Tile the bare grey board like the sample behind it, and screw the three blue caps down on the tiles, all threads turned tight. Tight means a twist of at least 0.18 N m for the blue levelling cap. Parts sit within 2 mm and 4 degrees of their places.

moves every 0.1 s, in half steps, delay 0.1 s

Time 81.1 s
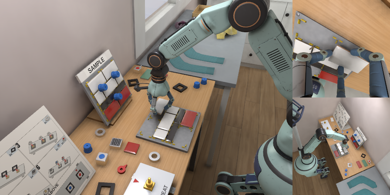C537 R511669452500600500539500592053t500467642i531517643m469516643e573552421

R493522502498496484500
R497526500498498487500
R500524500498498493500
R500518500
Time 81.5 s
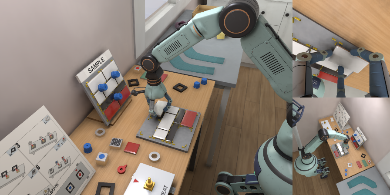C537 R511674453511599498537498593053t500467642i531517643m469516643e567558423

R500512500m510498497
R500508500
R500506500
Rm510499498
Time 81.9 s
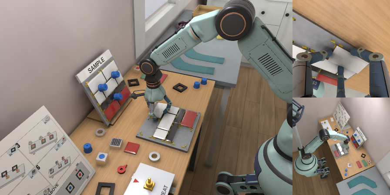C537 R511676453512599498537498593053t500467642i531517643m469516643e565560424

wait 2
R500502500t500501500i495499499m505499499
R500498500t500499500i500500501m500499500
R500496500t500498503i502501503m498501503
R500492500t500496505i503502503m497502504
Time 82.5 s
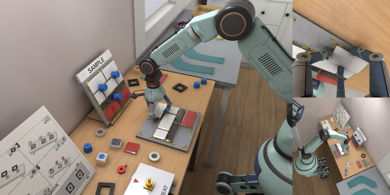C537 R511676453512599498537498593054t500466642i531517644m469515643e565560424

R500492500
R500494500
hold
hold
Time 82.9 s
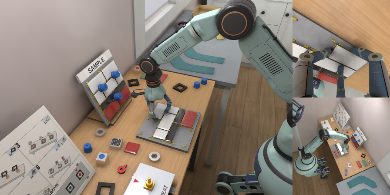C537 R511675453512599498536498593061t500462647i534519646m466517647e566559424

hold
R500494500
R500484500
R500474500
R501468501t500495499i504503500m497504500
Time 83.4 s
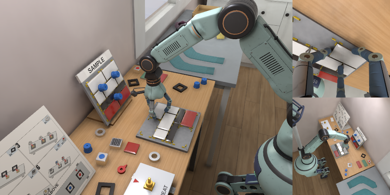C537 R511672453512599498536498593061t500462647i534519647m466517647e567558423

R502472510t500495498i503502499m497504499
R502482521i503502499
R501494542501502501500
R503500564500502503500
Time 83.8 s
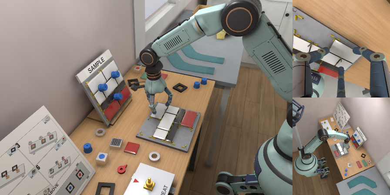C537 R511667456511599498537498593069t500457645i537521646m463521646e569556423

R506500583501502504500
R508500599501502504500
R508500602500502506500
R506500603500502506500
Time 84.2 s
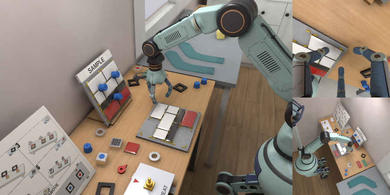C537 R512667475508600498538499592070t500457645i537521646m463521646e569560431

R506500603503502506500
R506500603
R506500603501502504500
R506502603503502506500
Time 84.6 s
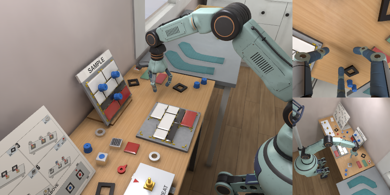C537 R514667498505600498540499592070t500457645i537521646m463521646e569568442

R506500600503502506500
R506500595501502504500
R506502581501502504500
R504506562
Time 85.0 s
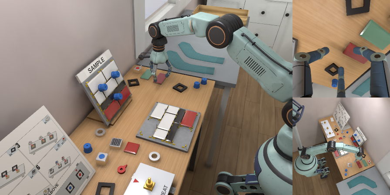C537 R516667519502600499541500591070t500457645i537521646m463521646e569581454

R502516535
R500524517501500501500
R500522506
R500514500
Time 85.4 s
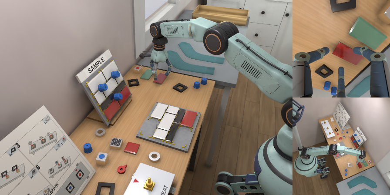C537 R516671526500600500541500591070t500457645i537521646m463521646e570590460

R499508499
hold
hold
R500500500
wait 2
R501514501
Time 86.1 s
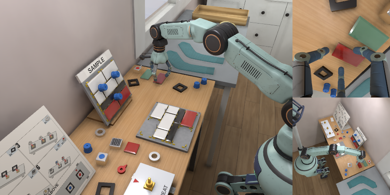C537 R516673526500600500541500591070t500457645i537521646m463521646e569591460

R501528501500502500500
R501534501
R500530500
R500520500
